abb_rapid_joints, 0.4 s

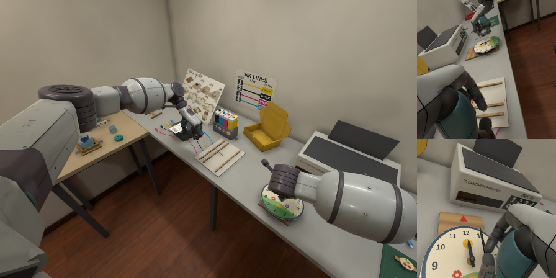R joints 84 38 -98 115 35 -101 132, 612 -131 81, 7 3 -100, 64 -77 2, 0, tips 24 46 133, 27 69 136, 9 56 79. L joints 94 48 -97 59 131 -77 -88, 742 379 133, -13 0 -99, 2 100 0, 4, tips 24 -40 133, 26 -76 136, 9 -54 93. Torso joints 533. Base. Camera 151 33 718, 69 29 -66, 39 -92 0
T_ROB_R: MoveAbsJ [84.0,38.4,-97.9,115.2,34.9,-101.4,132.2], vmax, fine, tool0;
T_ROB_R: g_MoveTo 0.0;
T_ROB_R: Set_thumb [24.3,45.7,133.3];
T_ROB_R: Set_index [27.3,68.9,135.7];
T_ROB_R: Set_middle [9.1,55.5,78.8];
T_ROB_L: MoveAbsJ [94.1,47.8,-97.4,59.1,130.6,-76.7,-87.8], vmax, fine, tool0;
T_ROB_L: g_MoveTo 4.1;
T_ROB_L: Set_thumb [24.0,-40.3,133.1];
T_ROB_L: Set_index [26.4,-75.8,135.6];
T_ROB_L: Set_middle [8.8,-53.9,92.8];
Set_torso [532.8];
Set_base [0.0,0.0,0.0];

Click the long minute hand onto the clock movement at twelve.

T_ROB_R: MoveAbsJ [83.8,37.1,-99.1,113.6,32.8,-100.4,130.6], vmax, fine, tool0;
T_ROB_R: Set_thumb [24.3,51.8,130.3];
T_ROB_R: Set_index [29.2,62.0,130.9];
T_ROB_R: Set_middle [9.1,55.6,78.7];
T_ROB_L: MoveAbsJ [94.1,47.8,-97.4,59.0,130.7,-76.7,-87.8], vmax, fine, tool0;
T_ROB_L: g_MoveTo 4.3;
T_ROB_L: Set_thumb [24.0,-39.5,133.0];
T_ROB_L: Set_index [26.7,-75.6,135.5];
T_ROB_L: Set_middle [8.8,-54.0,92.3];
Set_base [-0.1,-0.1,0.0];
